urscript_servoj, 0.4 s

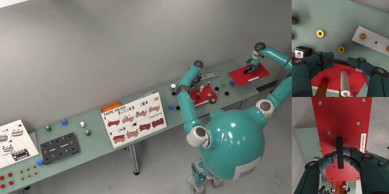R joints 104 98 -87 101 -72 90 24, 416 -432 1063, 0 0 -100, -100 0 0, 9, tips 0 -14 145, 12 12 146, -12 12 145. L joints 103 14 -86 49 -82 81 -23, 551 -51 916, 1 1 -100, 21 -98 -1, 28, tips 0 24 130, 12 -22 131, -12 -22 131. Torso joints 475. Base. Camera -489 721 2639, 52 -18 -83, -38 -93 -4
servoj([1.8211, 1.7144, -1.5235, 1.7682, -1.2648, 1.5663, 0.4236]) # right
rq_move(237) # right
set_thumb([0.000, -0.014, 0.145]) # right
set_index([0.012, 0.012, 0.146]) # right
set_middle([-0.012, 0.012, 0.145]) # right
servoj([1.7961, 0.2503, -1.4971, 0.8574, -1.4245, 1.4203, -0.4033]) # left
rq_move(197) # left
set_thumb([0.000, 0.024, 0.130]) # left
set_index([0.012, -0.022, 0.131]) # left
set_middle([-0.012, -0.022, 0.131]) # left
set_torso([0.475])
set_base([0.000, 0.000, 0.0000])

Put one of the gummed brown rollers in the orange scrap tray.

servoj([1.8233, 1.7131, -1.5221, 1.7664, -1.2633, 1.5719, 0.4243]) # right
rq_move(255) # right
set_thumb([0.000, 0.023, 0.121]) # right
set_index([0.012, -0.024, 0.122]) # right
set_middle([-0.012, -0.022, 0.123]) # right
servoj([1.8957, 0.5309, -1.4761, 1.3544, -1.3571, 1.4586, 0.5138]) # left
set_index([0.012, -0.022, 0.130]) # left
set_middle([-0.012, -0.021, 0.131]) # left
set_base([0.000, 0.000, 0.0001])
